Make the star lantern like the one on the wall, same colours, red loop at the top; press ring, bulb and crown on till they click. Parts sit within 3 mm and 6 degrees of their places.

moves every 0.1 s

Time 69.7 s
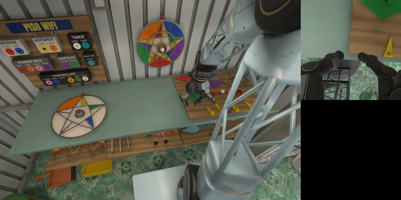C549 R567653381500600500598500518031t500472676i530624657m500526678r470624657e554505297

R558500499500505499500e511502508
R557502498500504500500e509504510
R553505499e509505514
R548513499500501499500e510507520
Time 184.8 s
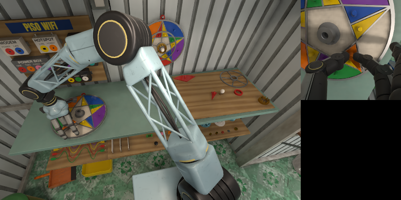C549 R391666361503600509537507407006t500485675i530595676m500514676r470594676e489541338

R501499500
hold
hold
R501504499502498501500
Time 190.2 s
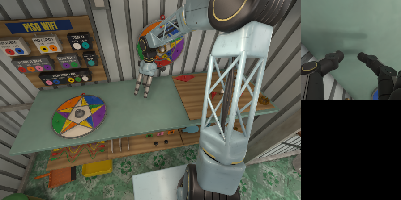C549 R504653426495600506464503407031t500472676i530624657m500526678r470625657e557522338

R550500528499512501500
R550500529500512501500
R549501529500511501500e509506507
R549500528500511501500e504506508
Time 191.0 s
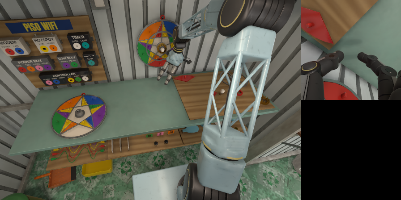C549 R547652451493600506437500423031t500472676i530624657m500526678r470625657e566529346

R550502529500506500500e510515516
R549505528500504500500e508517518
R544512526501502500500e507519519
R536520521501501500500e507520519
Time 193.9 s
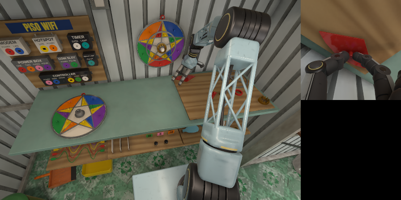C549 R574670466493600506432500427005t500484675i530626656m500513678r470626656e573545361

hold
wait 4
R500491500
R499480499
R494466496500501500500
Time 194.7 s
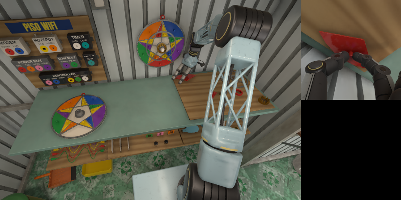C549 R574666466493600506432500427005t500484675i530626656m500513678r470626655e573544360

R486460491499502500500
R472467481499505500500
R460480473499509500500
R454491469498513499500
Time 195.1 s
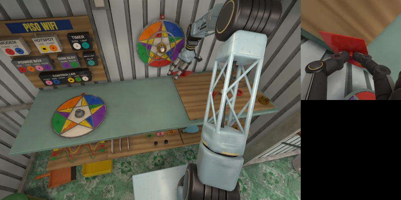C549 R562653459494600506426500433005t500484675i530626656m500513678r470626655e566533351

R453496468497517500500
R454500468497521500500e468483483
R455500468496524500500e467485483
R455499469496526500500
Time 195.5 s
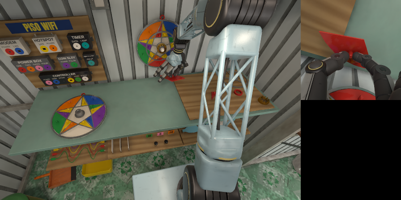C549 R543653445496600504409498458005t500484675i530626656m500513678r470626655e553525343

R456499471496527500500
R457499471497527499500
R457500471497527499500
R457500470497527499500
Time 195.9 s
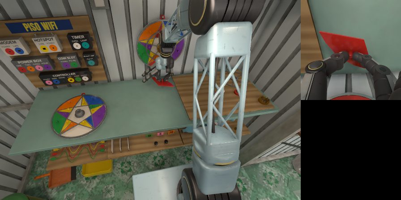C549 R524652432497600502400497498005t500484675i530626656m500513678r470626655e541521335

R458500471497527499500
R457499471497527499500
R457500471497527499500
R457500471497527499500
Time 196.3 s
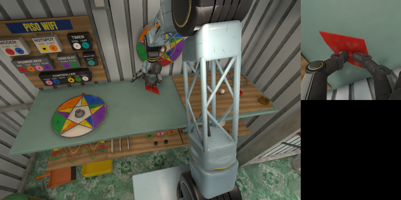C549 R505653420499600499408500538005t500484675i530626656m500513678r470626655e531518329

R457500470497527498500
R458499471497527498500
R457500471498527498500
R458500471498527498500
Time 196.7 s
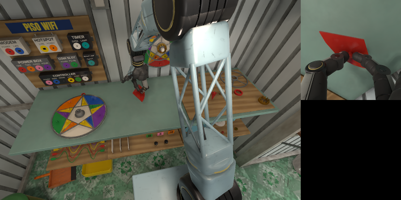C549 R487653407500600495430504572005t500484675i530626656m500513678r470626655e522517323

R457499470498527497500
R458499472498527497500
R458500472499526497500e484501491
R459500472499526497500e492501497
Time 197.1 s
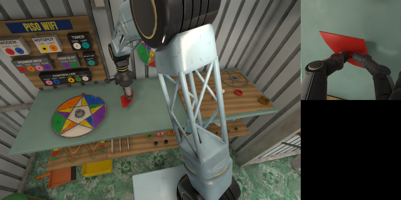C549 R466653393503600492469508595005t500484675i530626656m500513678r470626655e513517317

R460500472499526497500e497501501
R460500473499526498500e495502502
R459500473499526497500e493504503
R459499472499526497500e492505504
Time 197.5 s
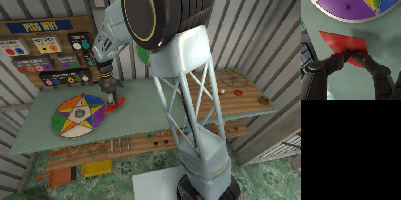C549 R450653383504599490503510599005t500484675i530626656m500513678r470626655e511518318

R459499472499526497500e491506504
R458499471499526497500e490507507
R456500470499525496500e489509511
R455500469499523496500e487510511
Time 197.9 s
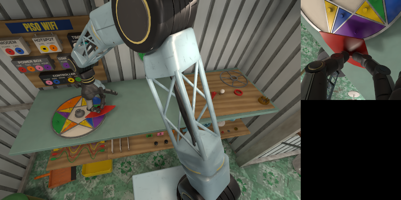C549 R432653370505599487541509591005t500484675i530626656m500513678r470626655e506521321

R453500468500520497500e485512510
R453501468500516498500e485514513
R453503468499513499500e485517518
R458511472499508499500e483520519
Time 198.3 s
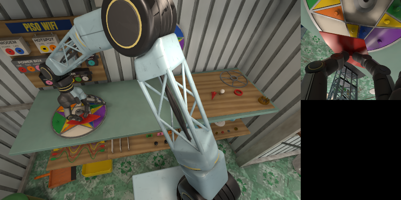C549 R409654355506599485564507576005t500484675i530626655m500513678r470626655e497529328

R465523476500504500500e480522519
R477528484e484519516
R491525494e491513512
R500517500
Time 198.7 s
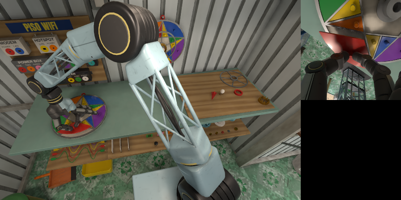C549 R401664349507599486566507575005t500484675i530626655m500513678r470626655e492535333

hold
hold
hold
hold
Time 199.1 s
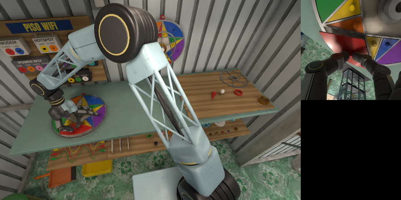C549 R401666349506599485566507575005t500484675i530626655m500513678r470626655e492536334

R499504500500501499500e497505503
R498508500500502498500e495509506
R499509500500501498500e495508506
R500506499e497504504
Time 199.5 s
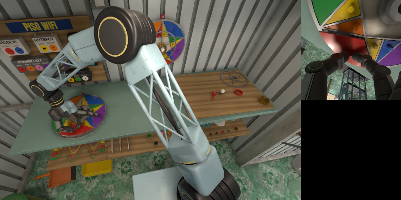C549 R401668349508599485567506574005t500484675i530626655m500513678r470626655e491538335

R500505500
R500504501
R500502501
R500500501501500500500
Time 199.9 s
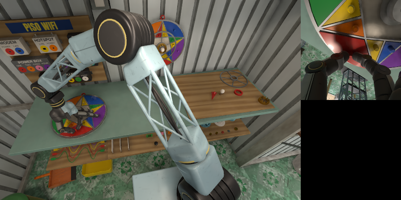C549 R401670350508599485567506574005t500484675i530626655m500513678r470626655e490539336

R501501501503500501500
R501502499505500501500e503497498
R501502498506500501500
R500503498505500501500e502497498
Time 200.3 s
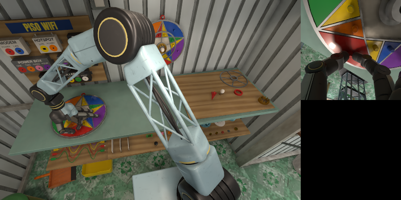C549 R401671349507599491567502574005t500484675i530626655m500512678r470626655e490538335

R500502498503500501500
R501501500
hold
hold
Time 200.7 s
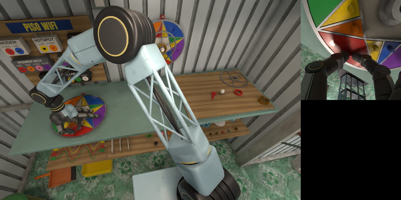C549 R401671349506600494567500574005t500484675i530626655m500513678r470626655e491538335

R500500500t500510496m500483493
R500501500t500503499m500494498
Rt500499500m500501500
R500499500
Rt500499500
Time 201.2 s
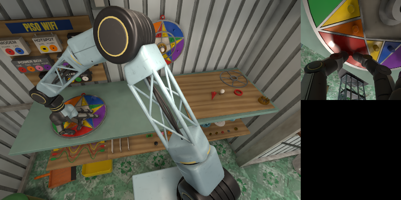C549 R401671349506600494567500574009t500482676i530626655m500515678r470626655e491538335

R500499500m500500499
R500498500t500497500m500502500
R501496500t500493500m500508500r500499501
R501488500t500490500i500499501m500511500
R502479500t500492500
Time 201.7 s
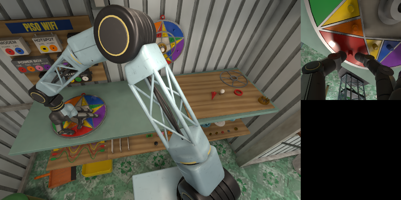C549 R401669349506600494567500574021t500476676i530626656m500521678r470626656e491536334

R508467503m500505500r500499501
R517460507500501500500
R535467512500503500500e533476490
R550480517501505499500e539477491
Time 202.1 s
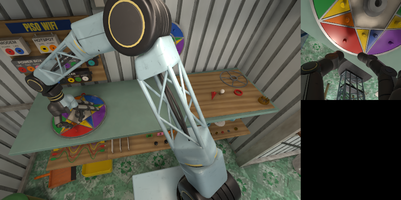C549 R409655352506600494568500573031t500472676i530625656m500526678r470625657e501528329

R558492520501508499500
R559497520500510499500
R559500520500513499500
R559500520501515499500
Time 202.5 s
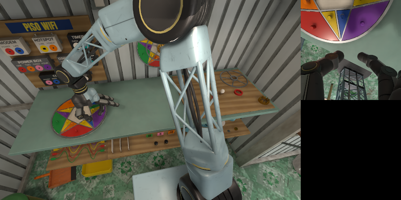C549 R434653360505600494579499562031t500472676i530625656m500526678r470625657e517519324

R559500520502517499500e529485485
R559500520502518499500
R559500521501518499500
R559499520501517499500
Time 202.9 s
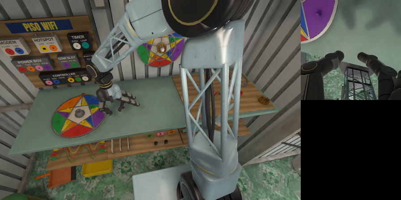C549 R459653369504600495592498539031t500472676i530625656m500526678r470625657e529513317

R559500520501518499500
R559500520502518499500
R558500520502517499500
R559500519501517499500
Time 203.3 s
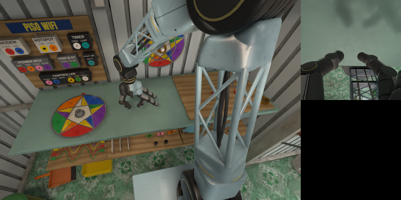C549 R485653378503600497599497514031t500472676i530625656m500526678r470625657e537509310

R559500520501518499500e517496495
R559500520501518499500e517497497
R559499520501518499500
R558500520501518499500
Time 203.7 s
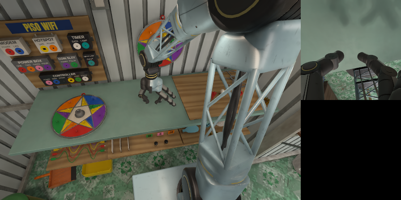C549 R511653386502600497599497486031t500472676i530625656m500526678r470625657e544508309

R558500520502518499500
R559500520502517499500
R559499520501517500500
R558500521501518500500
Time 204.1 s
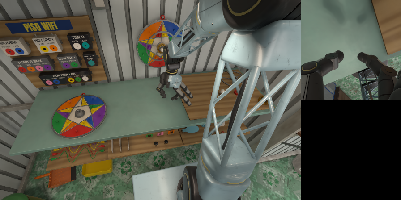C549 R536653395501600498592498461031t500472676i530625656m500526678r470625657e550508310

R558501521501518499500
R558500520501518499500e517505512
R559500520501518500500
R560500520501518500500
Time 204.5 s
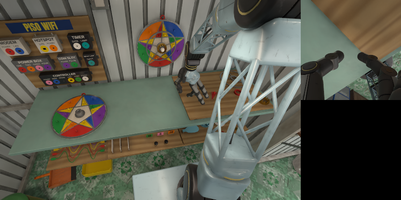C549 R562653403500600498578499437031t500472676i530625656m500526678r470625657e557510315

R558500520501517500500
R558500520501516499500
R559500520501514499500e512511519
R558501520501511500500e513512521
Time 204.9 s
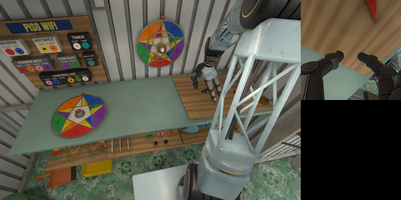C549 R587653412500600499561499421031t500472676i530625656m500526678r470625657e563515323

R559502520501508500500e511514524
R559504520501506499500e511516527
R551512518500503499500e509519530
R542520514e511520528
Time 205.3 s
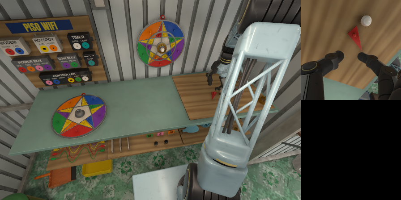C549 R612655420500600499553500415031t500472676i530625656m500526678r470625657e569522335

R524524508501501500500
R509521503
R500512500501500499500
R498505500
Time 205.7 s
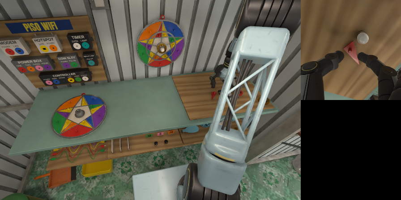C549 R618663422499600500553500415031t500472676i530625656m500526678r470625657e572527341

hold
hold
R499505500t500504500m500497500
R499510500t500505500m500495500
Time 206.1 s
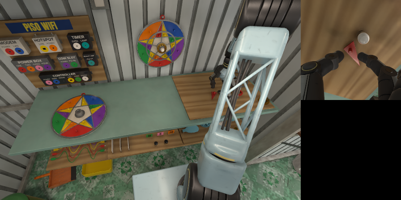C549 R618664423500600500553500415030t500472676i530625656m500525678r470625657e572527341

R499514501t500505500
R500513501t500505500m500495500
R500510500t500505500m500495500
R500506499t500505500m500495500
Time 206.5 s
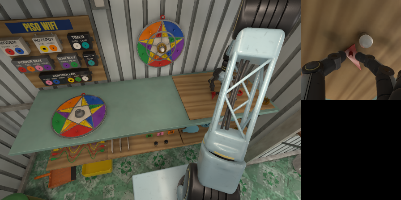C549 R618670423500600500553500415018t500478676i530625656m500519678r470625657e573529344

Rt500505500m500495500
Rt500505500m500495500
R500500500t500505500m500495500
Rt500501500m500499500
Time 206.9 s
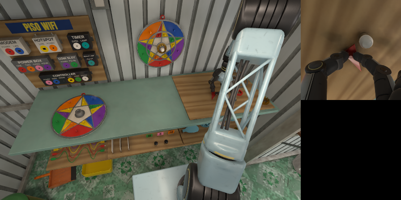C549 R618670423500600500553500415009t500483676i530625656m500515679r470625657e573529344

Rt500505498i500497503m500491496r500497503
Rt500511495i500493506m500482492r500493506
Rt500515493i500493506m500477489r500493506
Ri500492506r500492506
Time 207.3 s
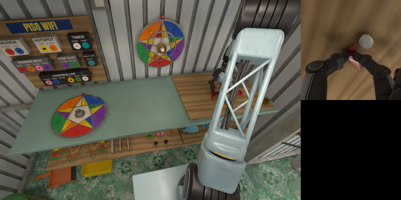C549 R618670423500600500553500415006t500484675i530618663m500513678r470618663e573529344

R500498500t500515494i500492506m500478490r500492506
R500490500i500492506r500492506
R498480500i500492505r500492505
R491467499500499500500t500514494i500492505r500492505
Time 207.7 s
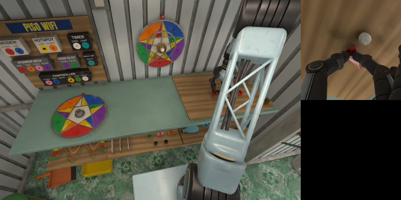C549 R617664423500600500553500415005t500484675i530609669m500513678r470609669e572527342

R481460497500496500500i500492505r500492505
R462467494499491500500i500492505r500492505
R444481492499484500500i500492504
R437493491499477500500
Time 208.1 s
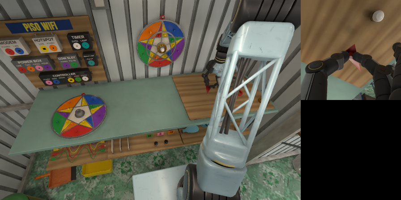C549 R599653420500600500567500426005t500484675i530599675m500513678r470600674e564520332

R439497490499472500500e485488483
R445500491499469500500i500496501e490491486
R449500492498468500500
R451500493498468501500
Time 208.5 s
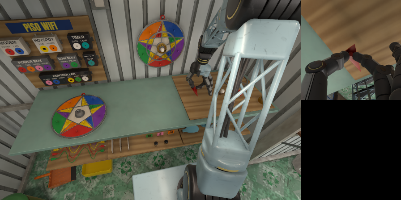C549 R575652416502600498593498464005t500484675i530594676m500513678r470600675e558515326

R452500493499468501500
R453500493499468501500
R453499493499468501500
R453500493498468501500
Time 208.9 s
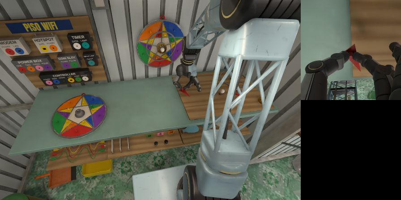C549 R555652413502600498599498512005t500484675i530594676m500513678r470600675e553514323

R453500492498468502500
R453500493498468502500
R453500493499469501500
R452500493499469501500e496501502
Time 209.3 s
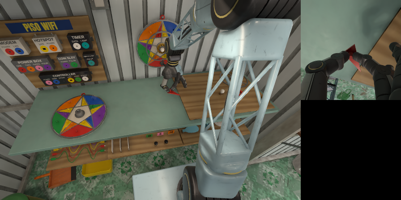C549 R534653410502600496582500557005t500484675i530594676m500513678r470600675e550513322

R452499492498468502500e497502504
R454500493498468502500
R452500493498469502500
R452500493498469502500
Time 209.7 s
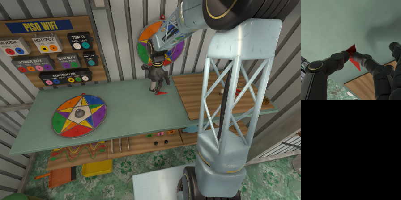C549 R513652407503600495547504588005t500484675i530594676m500513678r470600675e547514324

R453500493498468503500
R453500493498468503500
R453500493498468502500
R453500493499469502500
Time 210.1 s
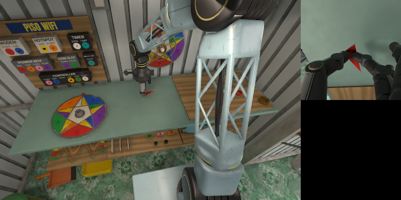C549 R493653404503600493500507600005t500484675i530594676m500513678r470600675e543517329

R453500492499469503500
R453499493498468503500e493510517
R453500493498468502500e492512519
R452500493498469503500
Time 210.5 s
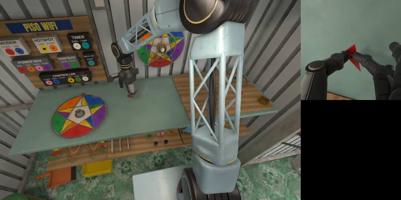C549 R472653401503600492453509588005t500484675i530594676m500513678r470600675e539521336

R450500492498469503500
R445500492498470503500
R439500491498472503500
R436500490499478502500
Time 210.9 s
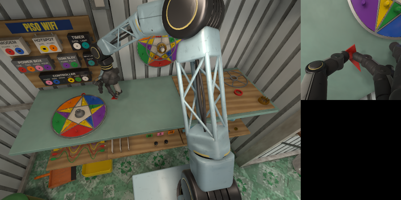C549 R447652397504599490420509560005t500484675i530594676m500513678r470600675e531528345

R435500490500484502500e467523518
R434500490500491501500e463524515
R434500490500497501500e459524511
R434500491e456525508
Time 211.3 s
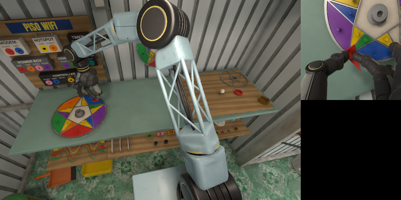C549 R419652393504599490414508550005t500484675i530594676m500513678r470600675e514539351

R435500494
R435500502
R438503510
R453517516
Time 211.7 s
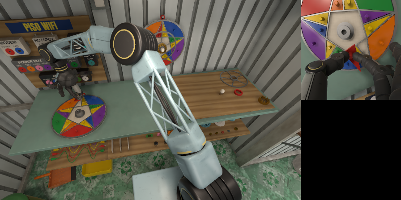C549 R392653395504599490414508550005t500484675i530594676m500513678r470600675e493553354

R471531516
R487532511
R497525505
R501512501
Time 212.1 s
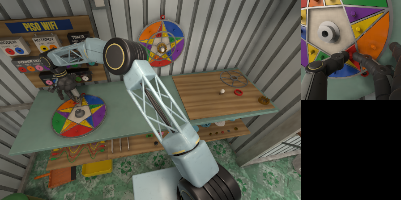C549 R386665398504599490414508550005t500484675i530594676m500513678r470600675e484565357

hold
R501500500
hold
hold
hold
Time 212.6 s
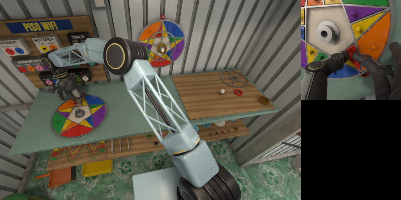C549 R386666398503600491414508550005t500484675i530594676m500513678r470600675e484565357

R501504499501500501500
R502508498503499501500
R501508498e505499502
R500506499501500501500e502501503
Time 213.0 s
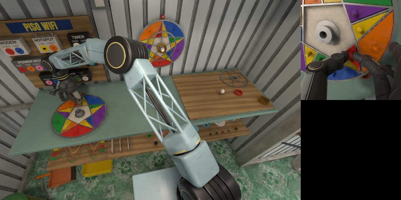C549 R387668398503600493413506550005t500484675i530594676m500513678r470600675e485564357

R500505501e501502502
R500503500
R500502502
R501502504
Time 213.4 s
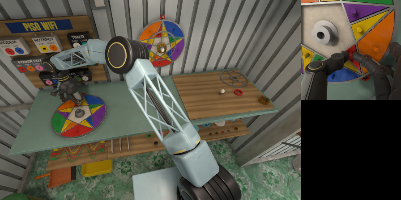C549 R387670398502600493413505550005t500484675i530594676m500513678r470600675e485565358

R501502503502500500500
R501502500504500501500
R500502497506500501500
R501502497505500501500
